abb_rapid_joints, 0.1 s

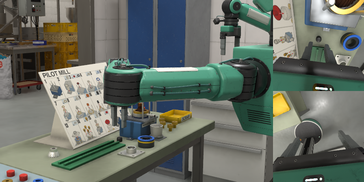R joints 123 60 -86 118 122 -110 64, 417 -283 304, 0 0 -100, 0 -100 0, 110. L joints 96 73 -94 119 92 -91 -37, 482 378 69, 0 0 -100, -99 -14 0, 33. Torso joints 578. Camera -549 1366 440, 68 -71 -17, -72 -69 0
T_ROB_R: MoveAbsJ [123.1,60.2,-85.8,118.4,121.6,-109.9,64.5], vmax, fine, tool0;
T_ROB_R: g_MoveTo 110.0;
T_ROB_L: MoveAbsJ [96.1,73.2,-93.7,118.5,92.5,-90.8,-36.9], vmax, fine, tool0;
T_ROB_L: g_MoveTo 33.4;
Set_torso [578.2];

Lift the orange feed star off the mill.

T_ROB_R: MoveAbsJ [123.2,60.2,-85.7,118.3,121.6,-110.0,64.5], vmax, fine, tool0;
T_ROB_L: MoveAbsJ [100.5,71.9,-90.7,117.8,97.2,-96.5,-35.4], vmax, fine, tool0;
Set_torso [576.8];
